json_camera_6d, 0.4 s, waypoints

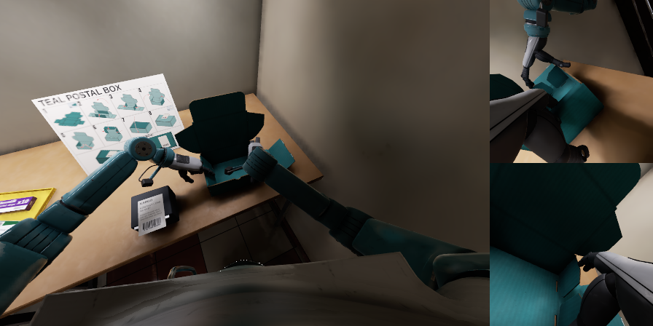R 33 0 631, 1 46 89, 8 -88 46, 96, tips 14 -32 109, 21 125 111, 4 125 111. L -177 60 616, 6 58 81, -96 24 -10, 33, tips 15 -22 124, 10 -105 123, 7 -35 64. Base. Head -6 54. Camera 1416, 0 -59 -81
{"right": {"position": [0.033, 0.000, 0.631], "rotation": [-0.997, -0.063, 0.045, 0.076, -0.884, 0.461], "gripper": 0.096, "thumb": [0.014, -0.032, 0.109], "index": [0.021, 0.125, 0.111], "middle": [0.004, 0.125, 0.111]}, "left": {"position": [-0.177, 0.060, 0.616], "rotation": [0.257, 0.775, -0.578, -0.965, 0.243, -0.103], "gripper": 0.033, "thumb": [0.015, -0.022, 0.124], "index": [0.010, -0.105, 0.123], "middle": [0.007, -0.035, 0.064]}, "base": [0.000, 0.000, 0.000], "head": [-0.101, 0.941]}

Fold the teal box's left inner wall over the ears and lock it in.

{"right": {"position": [0.033, 0.004, 0.640], "rotation": [-0.997, -0.063, 0.046, 0.077, -0.888, 0.452], "gripper": 0.096, "thumb": [0.015, -0.030, 0.111], "index": [0.021, 0.123, 0.112], "middle": [0.004, 0.127, 0.112]}, "left": {"position": [-0.177, 0.063, 0.619], "rotation": [0.254, 0.775, -0.578, -0.966, 0.232, -0.113], "gripper": 0.032, "thumb": [0.015, -0.022, 0.124], "index": [0.010, -0.103, 0.124], "middle": [0.007, -0.035, 0.065]}, "base": [0.000, 0.000, 0.000], "head": [-0.101, 0.941]}
